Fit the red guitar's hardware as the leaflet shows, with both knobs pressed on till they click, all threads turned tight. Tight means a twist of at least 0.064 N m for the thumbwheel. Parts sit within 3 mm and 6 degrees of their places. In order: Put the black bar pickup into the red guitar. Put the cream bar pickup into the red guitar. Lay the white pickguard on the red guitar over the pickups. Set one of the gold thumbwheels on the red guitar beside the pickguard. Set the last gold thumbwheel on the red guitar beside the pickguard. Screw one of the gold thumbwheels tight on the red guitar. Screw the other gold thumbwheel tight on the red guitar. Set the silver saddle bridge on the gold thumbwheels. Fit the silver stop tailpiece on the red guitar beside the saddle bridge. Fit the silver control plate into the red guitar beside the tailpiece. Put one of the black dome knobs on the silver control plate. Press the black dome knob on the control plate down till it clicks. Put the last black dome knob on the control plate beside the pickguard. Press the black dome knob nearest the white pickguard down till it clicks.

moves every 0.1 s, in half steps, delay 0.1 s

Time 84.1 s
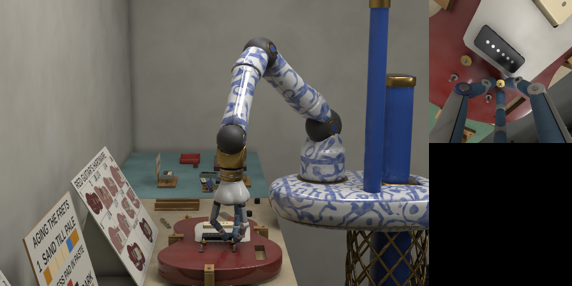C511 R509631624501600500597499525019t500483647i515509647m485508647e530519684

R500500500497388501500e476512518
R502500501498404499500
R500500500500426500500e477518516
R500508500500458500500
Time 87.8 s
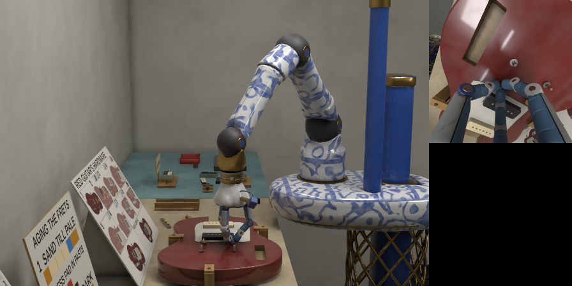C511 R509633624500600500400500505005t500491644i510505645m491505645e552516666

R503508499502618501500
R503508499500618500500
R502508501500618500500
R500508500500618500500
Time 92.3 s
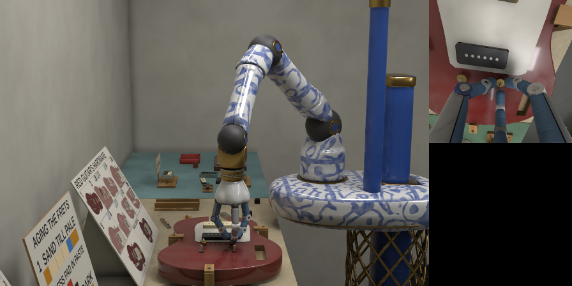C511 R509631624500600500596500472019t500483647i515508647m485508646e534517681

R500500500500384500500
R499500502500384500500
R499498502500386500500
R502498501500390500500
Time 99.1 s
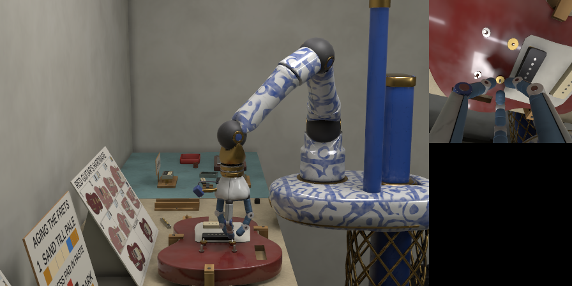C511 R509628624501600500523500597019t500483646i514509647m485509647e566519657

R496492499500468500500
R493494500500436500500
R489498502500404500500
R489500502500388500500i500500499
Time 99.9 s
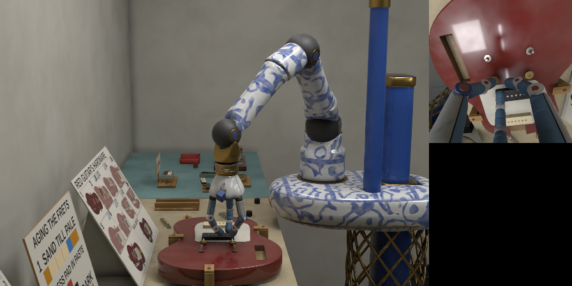C511 R505627624500600500417500556018t500483646i514509646m485509647e558516663

R488498499498384499500
R487498501498384499500
R487500501500384500500e472502517
R488500499500384500500e473502515
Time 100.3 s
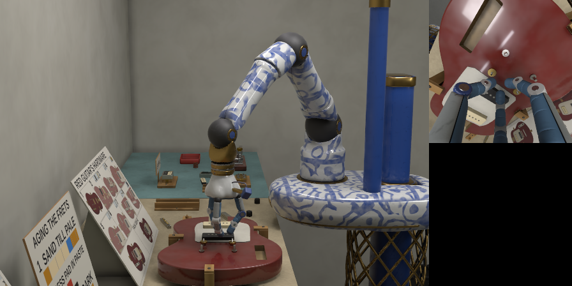C511 R503627624500600500404500473018t500483646i514509646m485509647e550515668

R490500501500382500500e469502520
R487500501500384500500e468504522
R487500501498384499500e468506522
R487500501500384500500
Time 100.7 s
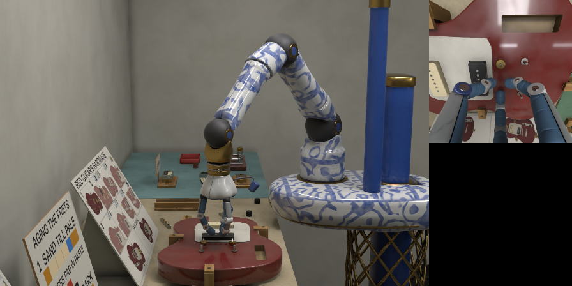C511 R500627624500600500459500409018t500483646i514509646m485509647e544516672

R487498501500384500500
R488498499500384500500
R488500499500386500500
R487500501500384500500
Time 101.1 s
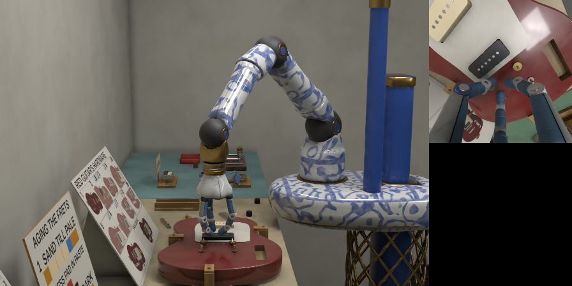C511 R498627624500600500542500409018t500483646i514509646m485509647e537517677

R487500501500382500500
R487500501498382499500
R488500499500384500500
R487500501499386502500
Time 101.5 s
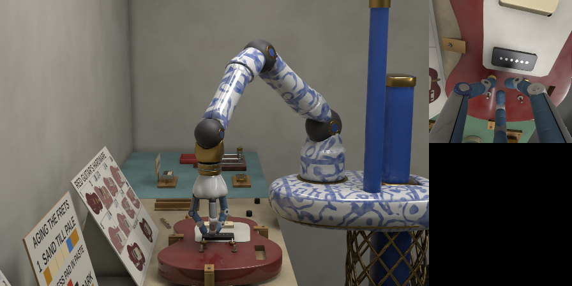C511 R495627625501600500597499475018t500483646i514509646m485509647e530520682

R489500502499384502500
R489502502500384500500
R488506499500386500500
R488516499498398499500
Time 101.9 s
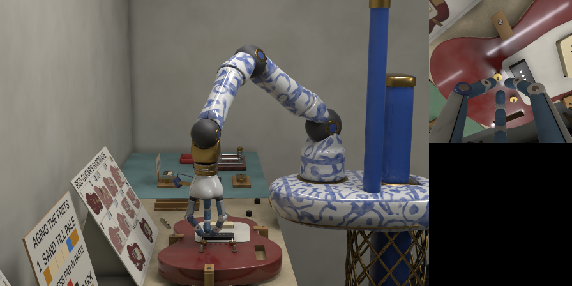C511 R492628625500600500582500558018t500483646i514509646m485509647e524524687

R490524501498414499500
R494524501499448502500e474528514
R500520500499480502500e482520509
R500512500e491510503
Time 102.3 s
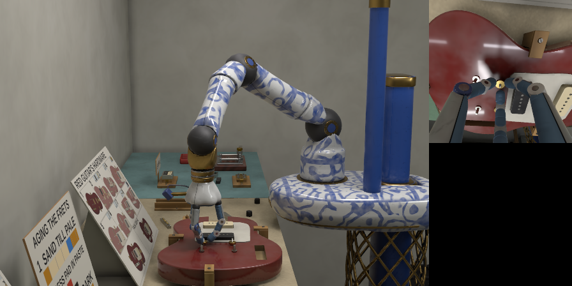C511 R491632625500600500542500591018t500483646i514509646m485509647e517530690

R500504500
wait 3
Rt500502500i499499500m503498499
Rt500505500i497498500m505497499
hold
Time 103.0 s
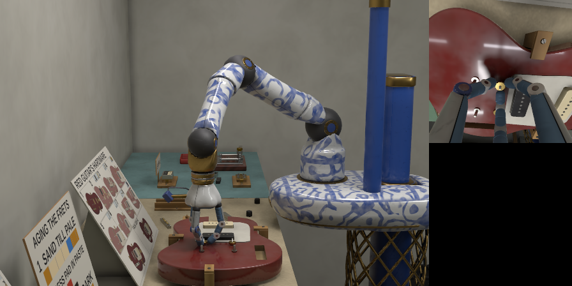C511 R491633625500600500542500591018t500483646i514509646m485508647e516531691

R500498500500502500500t500501500i500499500m501500500
R500500500501518498500t500506497i493496496m508496496
R500500500501542498500t500512494i486492492m515491491
R500500500502574501500t500516491i482490488m519488487
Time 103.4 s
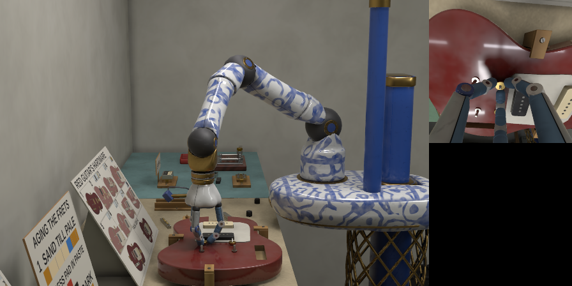C511 R491633624500600500544500590016t500484647i514508647m487508647e516531690

R500500500502602501500i483490489
R500506500500616500500t500508496i488493493m513492492
R500506500500616500500t500507496
R500506500500616500500t500508496i487492492m515492491
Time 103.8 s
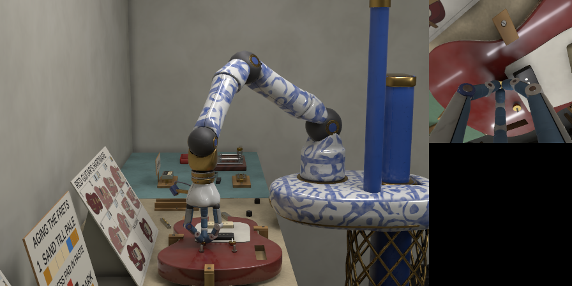C511 R491633624500600500592500539005t500491644i510506644m490505645e520528687

R499506502501618498500t500509495i486492491m515492490
R499506502501618498500
R499506502503618499500
R502506501503616499500
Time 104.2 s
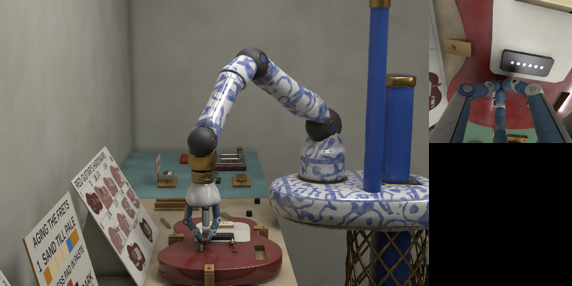C511 R491633624501600499589499454005t500491644i510506644m490505645e525525682

R501506503502618501500
R501506503500618500500
R501506503501618498500
R501506503501618498500
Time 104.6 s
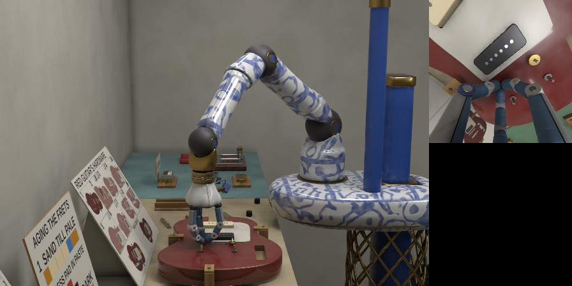C511 R491633624500600500523500403005t500491644i510506644m490505645e531523677

R502506501503618499500
R503506502503616499500
R503506502502616501500
R503506502500618500500
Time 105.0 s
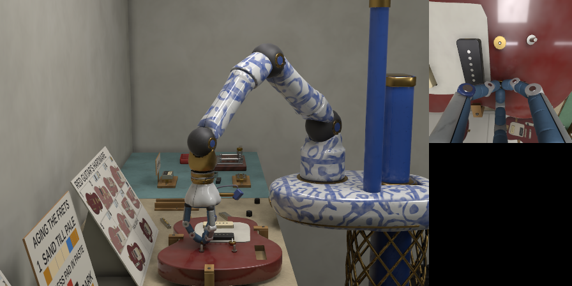C511 R490632624500600500449500414005t500491644i510506644m490505645e536523672

R503506502500620500500
R503506502501618498500e528508468
R503506502503618499500
R503508502503618499500
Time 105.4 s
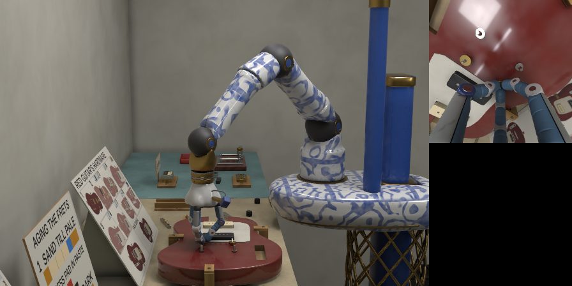C511 R490632624500600500401500484005t500491644i510506644m490505645e541523666

R503508502500618500500
R503508502500616500500
R503508502503618499500
R504508501503618499500
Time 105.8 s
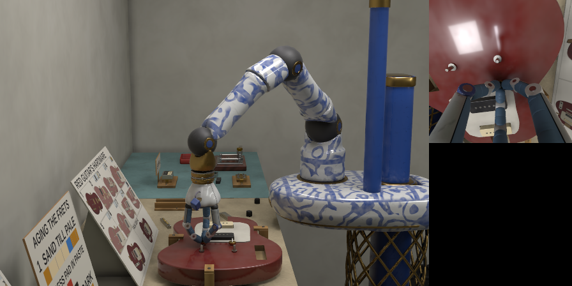C511 R490632624500600499431501573005t500491644i510505644m490505645e547524661

R504508501502618501500
R503508502502618501500
R503508502501618498500
R503508502501618498500
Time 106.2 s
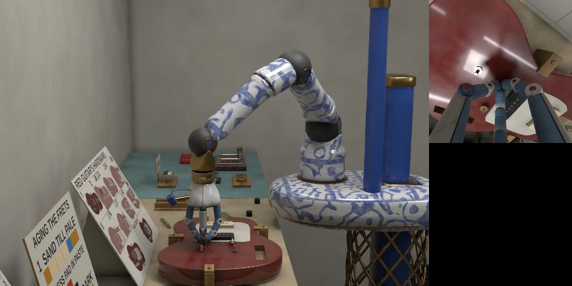C511 R490632624500600500501500600005t500491644i510505644m490505645e552527656

R503508502502616501500
R503508502502600501500
R502508501503576499500
R502508501501544498500
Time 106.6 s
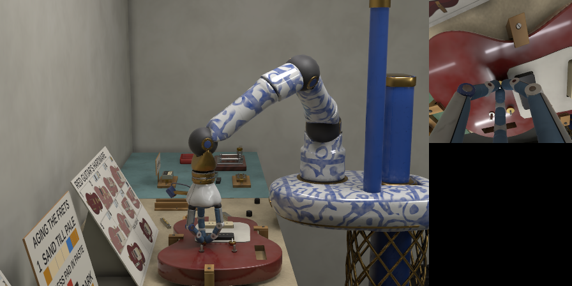C511 R491632624500600499580501559005t500490644i510505644m490505645e556530652

hold
hold
R502506501t500509495
R502504501t500505497i490495494m511495494
R502498501t500498501i498499499m502500499
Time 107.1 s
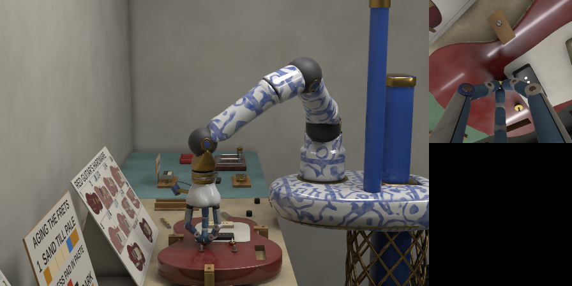C511 R491632624500600499591500543005t500490644i510505644m490505645e557531651

R502492501503494499500t500494503i504503502m496503502
R502492501501470498500t500493503i505504503m495504502e502496501
R502496501500442500500m494504502
R499500502500414500500i503502501m497502501
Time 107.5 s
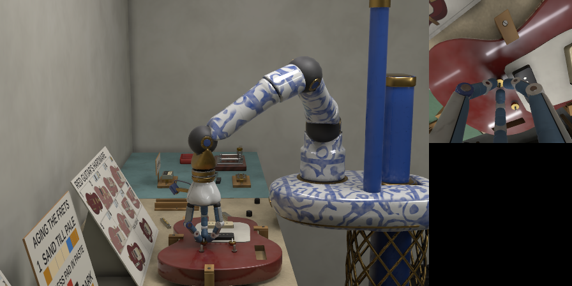C511 R491631624500600500583500556015t500484647i513508646m487507646e557531651

R499500502498394499500
R500500500498388499500
R500498500500386500500
R500498500500384500500
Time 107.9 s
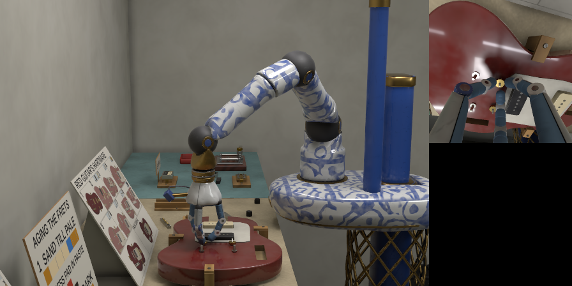C511 R491631625500600500531500595019t500483647i515509647m485509647e554527655

R500500500498384499500
R500500500499384497500
R500498500500384500500
R498498499498384499500
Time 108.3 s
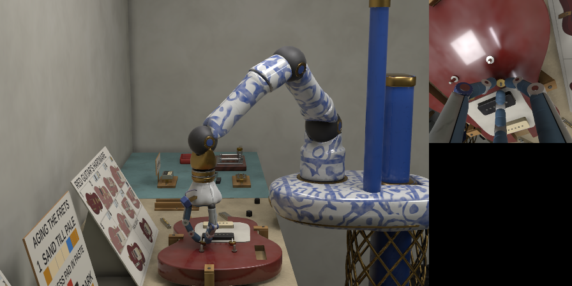C511 R491631625500600500439500579019t500483647i515509647m485509647e548524660

R500498500498384499500
R499500502500386500500
R500500500500386500500
R500498500499386497500e479498520
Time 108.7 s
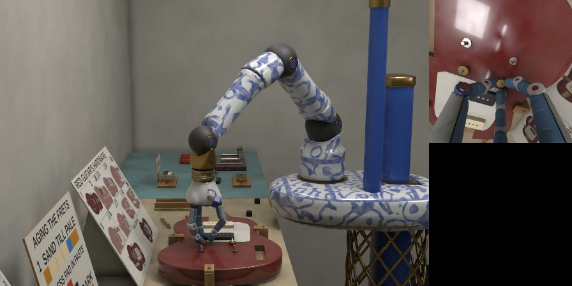C511 R491631625500600500400500505019t500483647i515509647m485509647e543522665

R500498500499384497500
R500500500500384500500
R500500500500384500500
R500498500498386499500
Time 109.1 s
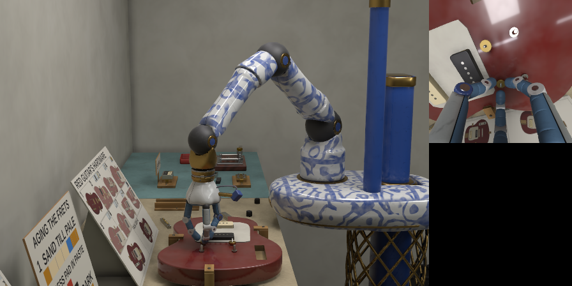C511 R491631624500600500431500427019t500483647i515509647m485509647e538522670

R500498500498386499500
R499500502500384500500
R500500500500386500500
R500498500500386500500
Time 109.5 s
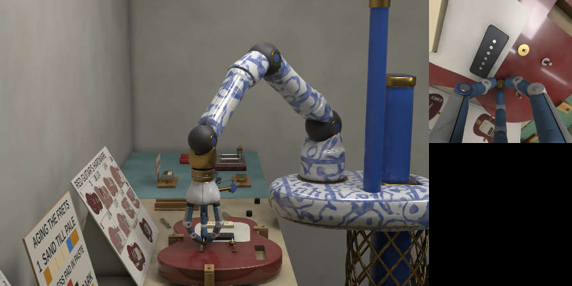C511 R491631625500600500510500400019t500483647i515509647m485509647e533522675

R500498500500384500500
R500500500500384500500
R500500500500386500500
R500500500498386499500
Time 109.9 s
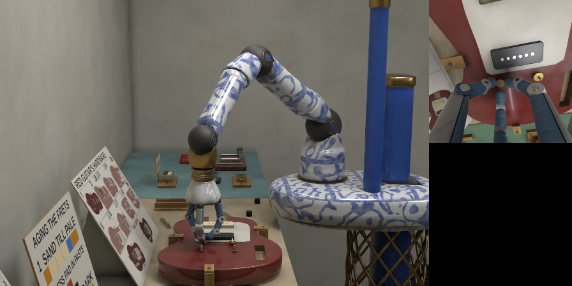C511 R491631624500600500582500443019t500483647i515509647m485509647e528523680

R500500500498386499500
R499500502500384500500
R499498502500384500500
R500498500500386500500
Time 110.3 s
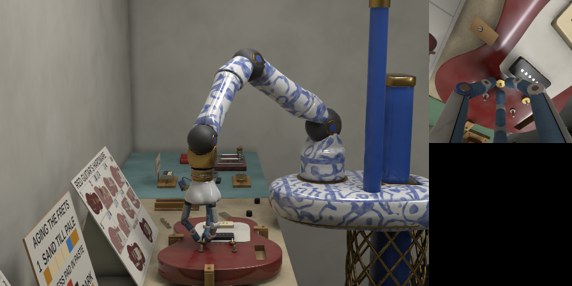C511 R491631624500600500597500526019t500483647i515509647m485509647e522526686

R500500500500388500500
R502500501500404500500
R502502501498426499500
R500508500498458499500e485516512
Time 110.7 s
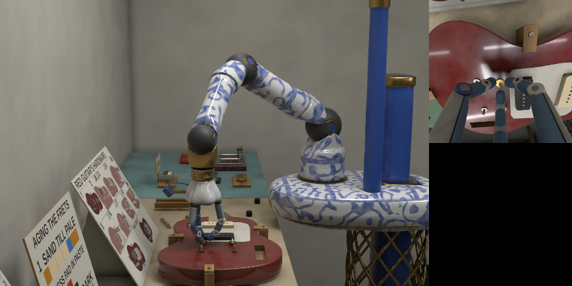C511 R491631625500600501553499585019t500483647i515509647m485509647e517530690

R500512500e487516508
R500508500e492510504
hold
hold
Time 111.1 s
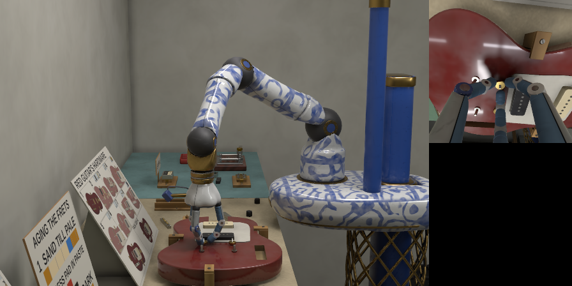C511 R491633625501600500542500591019t500483647i515509647m485509647e515532692

R500500500
Rt500504500i497498500m503498500
R500502500499498502500t500506500i496497500m504497500
R501504498t500506500i496497500m505497500
Rt500502499i498499499m502499499
R500504500500504500500t500507496i492495495m508495495
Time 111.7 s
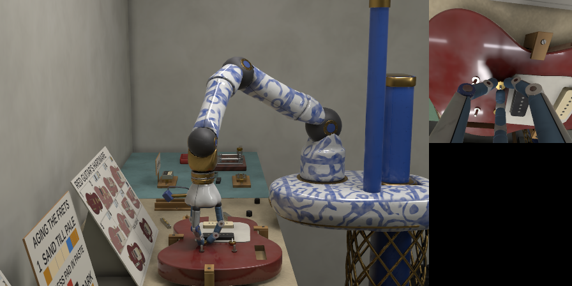C511 R491633624500600500541500591014t500486648i513508647m486508647e515532692

R500504500500520500500
R502504501500542500500t500506497
R502504501501574498500i494496497
R500504500501602498500
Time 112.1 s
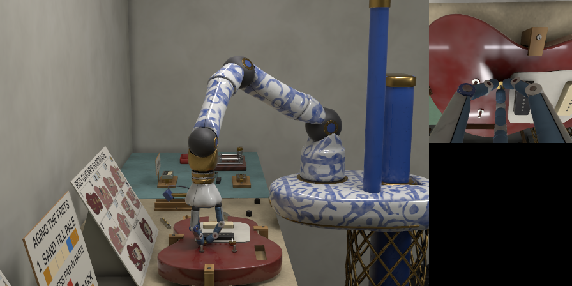C511 R491633624500600499555501584011t500487646i512506646m489507646e516531691

R500504500500616500500i493498498m504496498
R500506500500618500500
R500506500501618498500
R500506500501618498500
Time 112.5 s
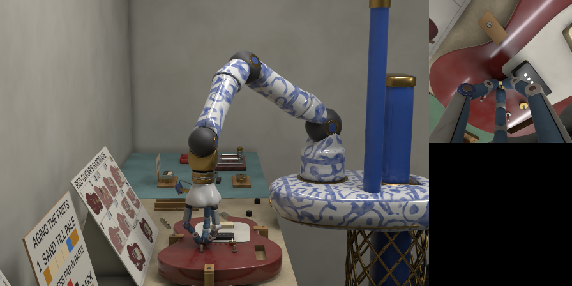C511 R491633624500600500598501519010t500487646i512506646m489506645e520528687

R500506500500618500500
R500506500500620500500
R500506500500618500500
R500506500500618500500
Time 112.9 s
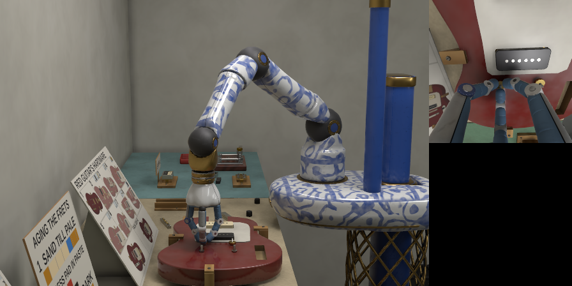C511 R491633624500600500578500437009t500487646i511506646m489506645e526525682

R500506500500620500500
R500506500501620498500
R500508500501618498500
R500508500500620500500
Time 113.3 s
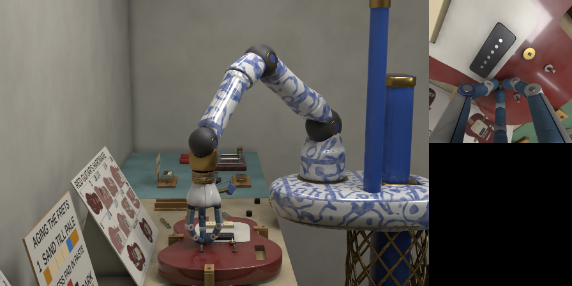C511 R491633624500600500502500400009t500488646i511506646m489506645e531523677

R500508500500620500500i495497497m505497498
R500508500500618500500
R500508500500618500500
R500508500500620500500
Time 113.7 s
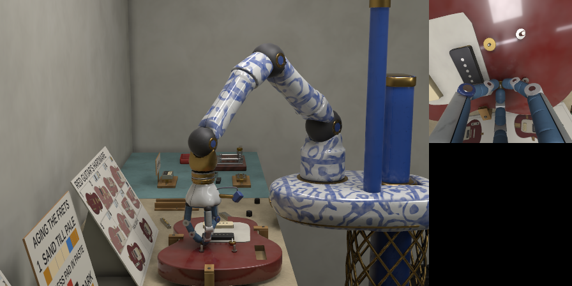C511 R491633624500600500425500434008t500488646i511505646m489506645e536522671

R500508500500620500500
R500508500500618500500t500505498i493497497m506496497
R500508500500618500500i492497496m507495496
R502508501500618500500t500506498i491496496m508495496
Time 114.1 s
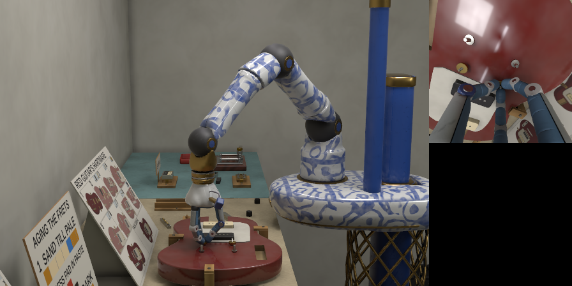C511 R490633624500600500401500516007t500490645i510505645m490506645e541523666

R502508501500618500500t500505497i491496495m509495495
R502508501500618500500t500506497i490495494m510494494
R500510500502618501500t500507496i488495493m511493493
R500508500502618501500e529518467
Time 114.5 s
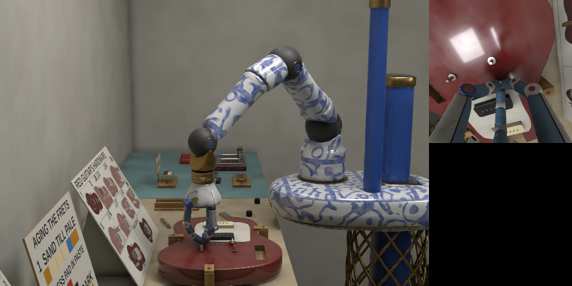C511 R490632624500600499449500586005t500491645i510504645m490506645e546524662

R502508501500620500500t500508496i486494492m513492492e529520467
R502508501500620500500t500509495i486493491m514492491
R500510500500618500500t500510494i485492490m515491490
R500510500502614501500t500511494i484492490m516491490
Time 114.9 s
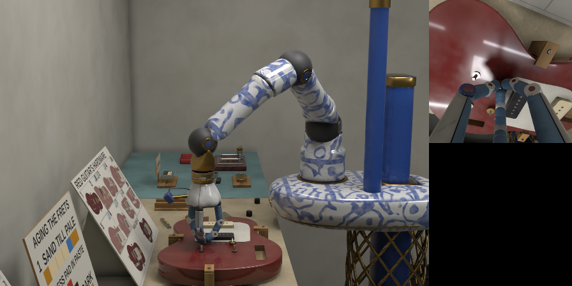C511 R490632624500600499533501594005t500491645i510504645m490506645e552527656

R500508500502600501500
R500510500501578498500e517522478
R500510500500544500500e511518483
Re507510490
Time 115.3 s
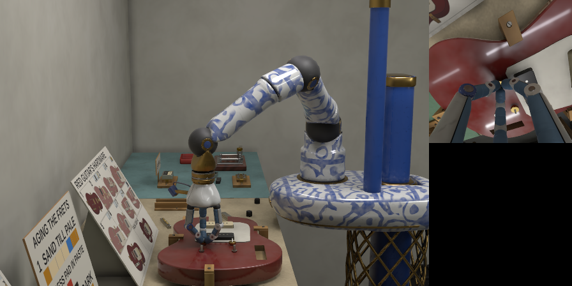C511 R490632624500600499587500549005t500491644i510505645m490506645e556531651

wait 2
R500508500
R500506500t500506496i489495493m511494493
R500500500t500498500i498500499m503499499
R500494500501496498500t500493502i504503501m496502501e506506494
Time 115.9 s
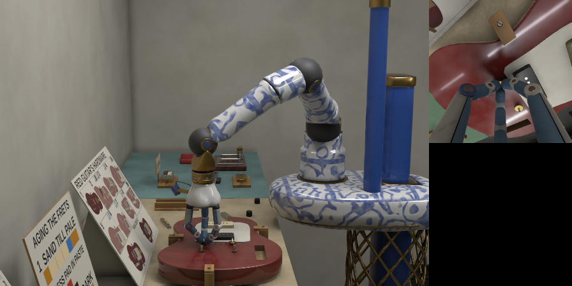C511 R490632624499600500590501543005t500491644i510504645m490505645e557531650

R500494500501472498500t500492503i505504502m495503502e506506494
R500496500500442500500i505504502m494504502
R500498500500414500500m497502501
R500498500500396500500i501501500
